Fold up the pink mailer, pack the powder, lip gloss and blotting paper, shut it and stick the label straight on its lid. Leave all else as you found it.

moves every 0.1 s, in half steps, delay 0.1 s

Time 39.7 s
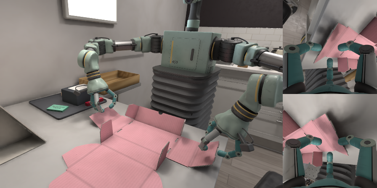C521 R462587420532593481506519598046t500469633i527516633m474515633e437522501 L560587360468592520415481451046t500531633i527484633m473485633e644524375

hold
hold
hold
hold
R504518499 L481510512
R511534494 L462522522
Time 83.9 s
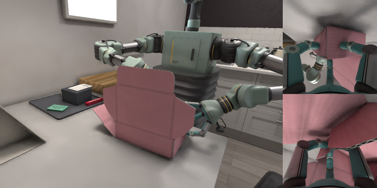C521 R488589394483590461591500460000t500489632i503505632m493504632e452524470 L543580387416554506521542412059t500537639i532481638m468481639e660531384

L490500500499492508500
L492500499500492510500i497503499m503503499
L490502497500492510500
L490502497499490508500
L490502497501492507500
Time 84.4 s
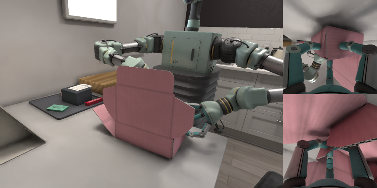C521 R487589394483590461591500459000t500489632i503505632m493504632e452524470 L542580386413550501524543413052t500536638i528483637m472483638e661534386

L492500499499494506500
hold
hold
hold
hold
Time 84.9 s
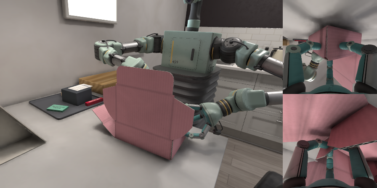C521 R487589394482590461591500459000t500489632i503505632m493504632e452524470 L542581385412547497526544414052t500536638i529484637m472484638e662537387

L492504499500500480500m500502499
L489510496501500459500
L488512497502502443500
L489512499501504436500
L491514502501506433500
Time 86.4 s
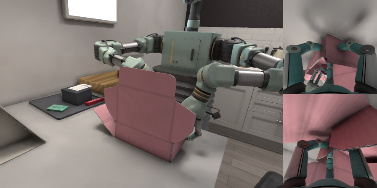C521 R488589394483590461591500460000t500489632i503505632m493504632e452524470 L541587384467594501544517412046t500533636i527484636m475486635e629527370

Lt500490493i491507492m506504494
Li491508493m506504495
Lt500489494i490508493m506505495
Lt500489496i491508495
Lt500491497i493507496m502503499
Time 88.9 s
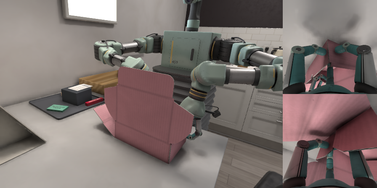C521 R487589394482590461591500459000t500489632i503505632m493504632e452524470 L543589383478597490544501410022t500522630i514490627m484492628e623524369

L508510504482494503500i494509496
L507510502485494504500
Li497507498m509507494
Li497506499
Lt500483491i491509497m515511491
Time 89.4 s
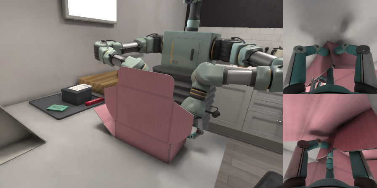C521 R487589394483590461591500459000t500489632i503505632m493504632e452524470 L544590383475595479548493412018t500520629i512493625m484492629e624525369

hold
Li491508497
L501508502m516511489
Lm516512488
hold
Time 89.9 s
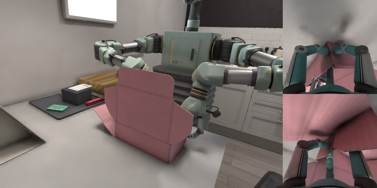C521 R487589394482590461591500459000t500489632i503505632m493504632e453524470 L545590383475594479548493412017t500518630i512495627m484492631e624525369

hold
Rt500511493i489492489m513492489
R507504502t500502499i498498499m503498499
Rt500499500i501501500m499500500 Li491506496m516512486
Rt500497500i502501500m498501500
R502502503i502501499m498502499
hold
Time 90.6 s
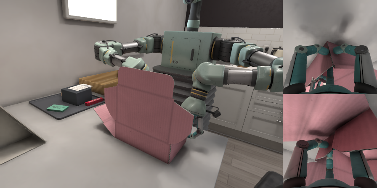C521 R488589394483591461592500460004t500487633i505506633m491504632e453525469 L545590383475594479548493412016t500518630i512494627m484492631e624525369

Rt500499500 Li492505497
hold
Rt500497500i506503501m497502501
Ri507502501 Li492505498m516513485
R498496501t500499500
Rt500501500
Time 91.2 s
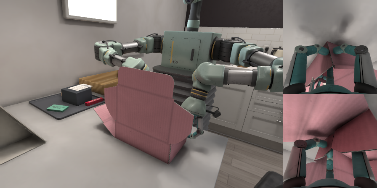C521 R488589394483591461592500460013t500483633i510508632m488507632e453525469 L545590383475595479548493412016t500517630i512494627m484492631e624525369

Rt500499500i504501500m497502500
R501496502 Lt500485489i493504499m517513484
hold
hold
R500494503t500498500i502501500m498501501
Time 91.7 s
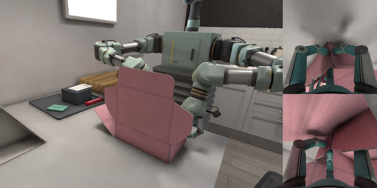C521 R488589394483591461592500460020t500482633i515509633m485509632e453524469 L545590383475595479548493412016t500517630i511494627m484492631e624525369

R502484506
R509462505502500499500t500499500i501500500m499500500 Li493503500m517514483
R530428502504500495500
R555406493507500487500t500502499i499499499m501499499
R586406471513498477500t500504498i495497497m505497497
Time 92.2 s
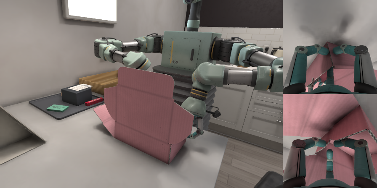C521 R491582394485591462592499460023t500481633i517509633m483509632e453521469 L545590382475595479548493412015t500517629i511494629m485493630e624525369

R606422451520498470500t500508496i490495494m510495494
R617442432522498466500t500512493i485492489m515492489
R616460421522500463500t500502502i499499503m501500503
R610486410522500463500t500496504i504502505m496502505
R604512402520500467500t500498503i501501503m498501504
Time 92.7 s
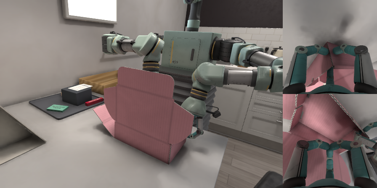C521 R514568382506597475590484460003t500489630i508504629m492504629e466514455 L545590382475595479548493412015t500517629i511494629m485493630e624525369

R601536402516498472500t500499501i501501502m499501502
R588544417510500480500t500505497i494497497m506497497 Lm517514482
R556534449t500501500i500500501m500500501
Rt500504498i495497497m505497497
Rt500499501i501500501m499500501
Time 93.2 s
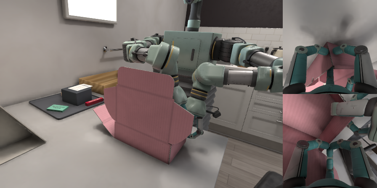C521 R533575365523596485587473458003t500489631i508505631m492504631e492520440 L545590382475595479548493412015t500516629i511493629m485493630e623525369

Rt500499502i502501502m498501502 Li494503500
hold
R500498503500500500500
hold
R500502503 Lm518514481
R498514501500498500500
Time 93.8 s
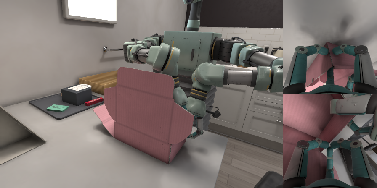C521 R533575365523596485587473458006t500489633i509505632m491505632e493520439 L545590382475595479548493412015t500516629i511493629m485493630e623525369

R498526501500496500500
R498530501m499501500
R500528503
R498528504
R498534504m499501502
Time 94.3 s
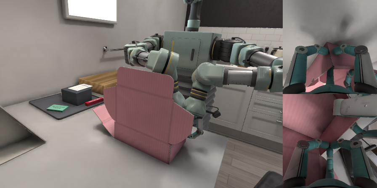C521 R533579364523596485587473460006t500489633i509505631m491505631e494522439 L545590382475595479548493412014t500516629i511493630m486494630e623525369

R497542502i501501503
R498544501 Li495504498m514511484
R498544501i502501505m499501505
R501540504i503502507m498501507
Ri504503509m497501508
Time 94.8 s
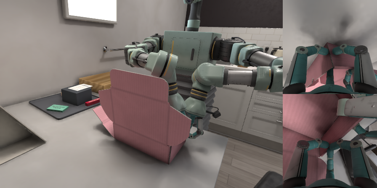C521 R532580364523596483587472460003t500489633i507503627m492506628e494524439 L545590382476595479548493413011t500516629i510493630m489495629e624525369

Ri505504510m496501509
Ri506504510m496501510 Lt500487491i495505497m513512484
Ri507505511m495501510
Ri508506511m495501510
Ri509506511m494501510
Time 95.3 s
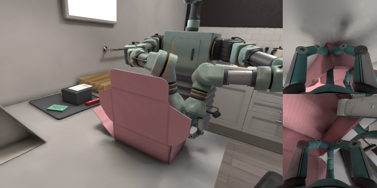C521 R532579364523596483587472460003t500489633i506503630m493506630e494524439 L545590382476595479548493413011t500516629i510493630m489495629e624525369

Ri510507511m493501511
Rm492500511 Lt500490494i497505498m511511487
R504544505i511507511m491500511 Lt500492495i501503500m508509489
Ri511508511m490500510 Lt500494497i502502501m506506492
Ri512508511m489500510 Lt500497499i500501501m503503497
Ri512509511m488500511 Lt500501500i500499500m499500500
Ri513509512m487500511 Lt500502500i501498499m498499500
Lt500503500i502498499m498498500
Ri514509511m486499511
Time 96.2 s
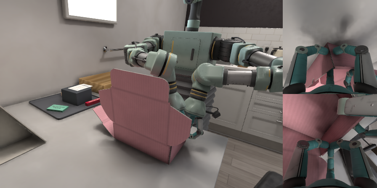C521 R532579364523596483587471460003t500489633i507504631m494507632e493523439 L545591383476595479548493413013t500518629i511493630m488495629e623525369

Ri515509511m485498510 Lt500502500i502499501m498498501
Ri516508511 Lt500503500i503498501m497498501
Ri517508511m485497510
Rm484497510 Lt500501501i503498501m497498501
R502542506i518507511m484496510 Lt500500502i504499501m497498502
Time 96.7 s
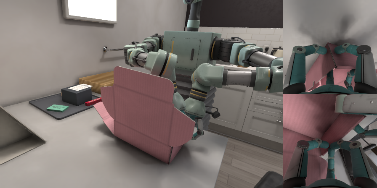C521 R532579364524596483587471460005t500489633i506506632m493509632e494523439 L545591383476595479548493413022t500522629i515490630m485492629e623525369

R501514507i519507511 Lt500500503i504499501m497498502
R496478511t500498500i521507510m481496510 L500498500t500501502i504499501m497498502
R478452527502496503500i522508510m480496510 L503474500i502499501
R455434550497488502500t500499500i514505505m488498504 L505444506t500502501i502499501m498498501
R429430575493482501500t500497500i495498494m504502494 L506416511498500501500e503446498
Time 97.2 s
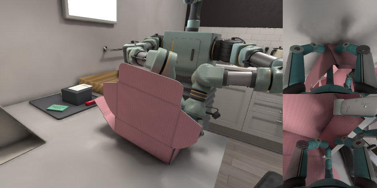C521 R531577365523596485588473460025t500487633i524512641m478505641e492521440 L545591382476595479548493413030t500523632i519489632m480489632e624525369

R414438592490478500500t500495500i502503499m498510500 L500408513t500502500i502499500m498499500
R407448595490476500500t500495500i500502498m495511501 L484416499502510493500t500502500i502499500m498499500
R405452593491476502500t500494500i495498494m503503494 L468430484506524485500i502499500
R404456589493474501500 L454446473510534480500t500502500i502499500m498499500
R402458589493474501500t500495500i508505502m493505501 L444458470511538479500t500502500i502499500
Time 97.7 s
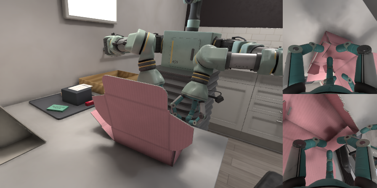C521 R514564382525595482593471476033t500481633i524514638m476513639e466515454 L543574382477596481543493410036t500526632i522487632m478487633e622514368

R402460589491474502500i501501498m500500498 L440476475511540479500t500502500i502499500m498499500
R401462591491476502500 L438494482510540480500t500502500i502499500m498499500
R400468590491476502500t500496500i498499496m502499496 L439518489510540480500t500502500i502499500m498499500
R398476591491476502500t500497500i500500499 L441538495510540480500i502499500
R396488588491476502500t500495500i503502500m496502500 L446556499508536481500t500502500i502499500m498499500
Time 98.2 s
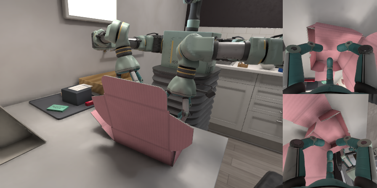C521 R493557400527594480596472495034t500476633i522513633m479512633e448511475 L531570377489599494515496401042t500529632i525486632m475486633e607507368

R396498588491476502500t500498500i502501500m498501500 L456566501508532484500
R396502588491476502500t500495500i505503500m495503500 L471576502504522489500
R396506588491476502500t500499500i501501500m499501500 L484582502
R396506588491476502500t500495503i505503503m495503503 L496582501i501499501
R398508584491476502500t500497502i503502502m497502502 L503588500
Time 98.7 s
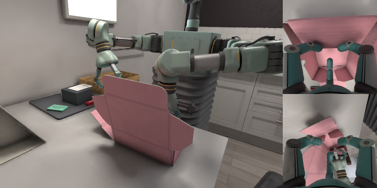C521 R471556419529593478595473514045t500470633i526515633m474515633e437511499 L522582377500600500494500400044t500529630i525485630m473485633e592512370

R409524568491476502500t500494505i506503505m494503505 L507592499t500503505i503498507
R425546547491476502500t500497502i502501502m497501502 L509598498t500504507i506498509
R527498466504506499500t500493506i505503506m495503506 L501504492503500500500t500505509i507497511
Rt500495505 Lt500506510i509496512
Rt500498503m497502504 L506502488t500506508i510495512
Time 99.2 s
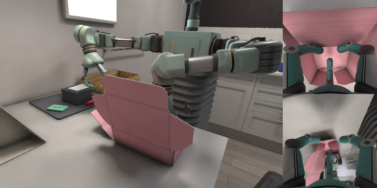C521 R455560433532592477592475528058t500463638i532519639m468518638e434514514 L521585378501600496494496400041t500529629i522487626m473485633e588514371

R519488488t500500501 Lt500506505i510496509
Lt500507504
L508510504t500507503i511497508
Rt500499500 Lt500507502i511496507
L507508499t500505501i512494506
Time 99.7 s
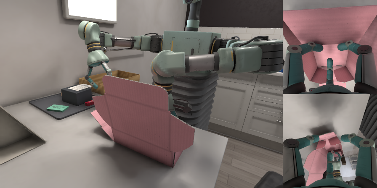C521 R462557427531592478594474522064t500461642i535520642m465520642e435512509 L520583377501600498494498400044t500531636i524487633m473485633e589512370

L508508497t500504500i512492506
L508506497t500504499i513492505
L507504499i513491505
L506502501t500504499i513491505
L507502502t500499499i511492504
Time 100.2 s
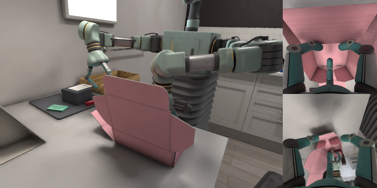C521 R462557427531593478594474522065t500460642i535520642m465520642e435512509 L520583377500600498494498400048t500534635i527486634m473485633e589512370

L507502502t500496498i509493503
Lt500496499
Li505495502
R504498499500502500500t500501499i498499498m502499497 Li503497502
R517504482498512504500t500503499i497498500m503498500 Li502497501
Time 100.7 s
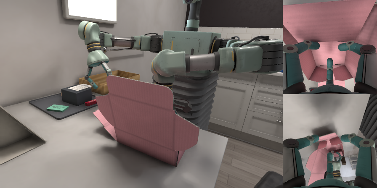C521 R462557427531592478594474522065t500460642i535520642m465520642e435512509 L520582377500600498493498400051t500532633i533482635m473485633e589512370

R532514460497524510500t500507497i492495498m507496498 Li500498501
R546520442497532512500t500503497i497498496m503498496 Li499499501
R550524434497536515500t500504498i497498499m503498499 Li499499500
R550524431495538514500t500507498i491495496m510494496 Li498499500
R550524431495540514500t500499499i499499495m502499495 Li498500500
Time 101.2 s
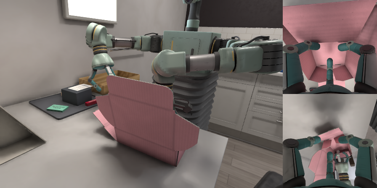C521 R467560419521594473598480507052t500465639i529517639m471517639e436514502 L520583377500600498493498400049t500531633i531482634m473485633e590512370

R550524431495540514500t500499496i501501495m499501495 Li498501500
R551524432497540515500t500499495i502501497m498501497 Li498501500
R551524432495540516500t500502495i498499498m501499498 Li498502500
R550524431494540515500t500503498 Li498502500
R550524431494538515500t500504499i496498499m504498499
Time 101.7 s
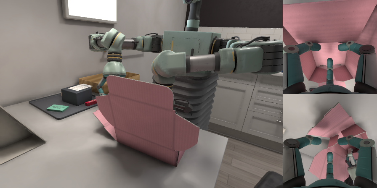C521 R477566403502594467597490479046t500468633i526515633m474515633e443515485 L520583377500600498494498400048t500531633i528482633m473485633e590512370

R551526432495538514500t500503500i496497500m505498500
R546530439495536514500t500502500i496498500m504498500 Li499502499
R540534447497530512500t500506500i496498500m504498500
R523544462496520508500t500505500 Li500502499
R511552479498510504500t500504500i497498500m503498500
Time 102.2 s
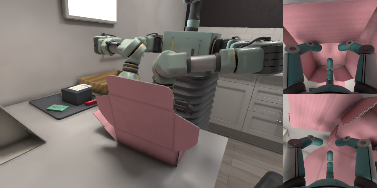C521 R486572389483593466589499454034t500473632i520512632m479512633e455517466 L521583377500600498494498400046t500531633i526484633m473485633e590512370

R499558493t500503500 Li501501500
R496558498t500503500i496498500m504498500
R496544498500500500500t500504500i496498500m504498500
Rt500504500i496498500m504497500
R501506502t500504500i496497500m504497500 Li501500501
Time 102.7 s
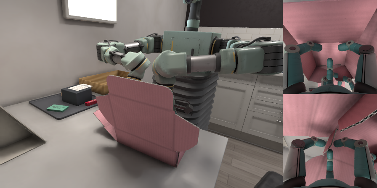C521 R486584386480592466586500450022t500480632i516509633m484509633e458524463 L521583377500600498494498400046t500531633i526485632m473485633e590513370

Rt500504500i496497500m504497500 Li501499501
Rt500504500i496497500m504498500
Rt500504500i496498500m505498500
Rt500504500i495498500m505498500
Rt500505500i495498500m504497500
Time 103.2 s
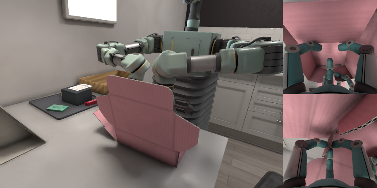C521 R487585385480592466586500450009t500486633i510506633m490506633e458525463 L521583377500600498494498400046t500531633i527485633m473485633e590512370

Rt500499500i495497500m504497500 Li502499501
Rt500503498i496497497m504497497
Rt500510493i489493489m512492489
Rt500516488i482490480m519489480
Rt500516487i481489479m520488478
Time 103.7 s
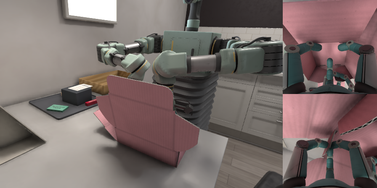C521 R487585385480592466586500450002t500488633i506504632m494504633e458525463 L521583377500600498494498400046t500531633i527485633m473485633e590512370

Rt500516488i480488480
Rm520487480
Li502499500
hold
Rt500516488
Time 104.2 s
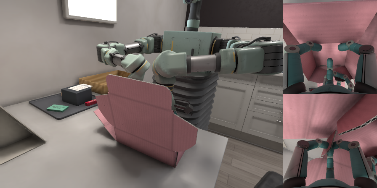C521 R487585385480592466586500450000t500489632i505504632m495504632e458525463 L521583377500600498494498400046t500531633i527484633m473485633e590512370

hold
Li502500501
hold
L501494502
L506458511
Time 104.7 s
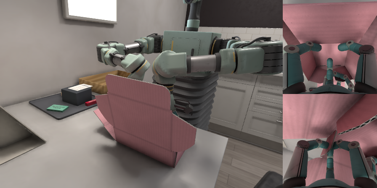C521 R487585385480592466586500450000t500489632i505504632m495504632e458525463 L521583377500600498494498400047t500531633i527484632m473485633e590513370

L513410520t500501500i502500501m499499500
R504502505498500501500 L527376522501500504500
R509508508497500502500 L543374513505498509500t500501501i503499503m497498503
R513514510495500504500 L565400490509496518500t500502503i502499503
R516518511 L584430465515494526500
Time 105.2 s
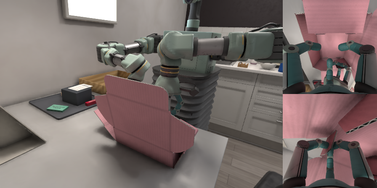C521 R487585386480592465586500450000t500489632i505504632m495504632e458526463 L524567379497600499494499400050t500532633i529484634m472484634e596503370

R517520509497500502500 L599454449517492532500t500503504i502498503m497499504
R516522508497500502500 L606466444520490535500t500502502i501499502m498499502
R512520506 L610478446520490535500t500505505i503498505m496498505
L612488452520490535500t500503502i500500501m499499501
L613500456518492534500t500505506i504498506m496498506
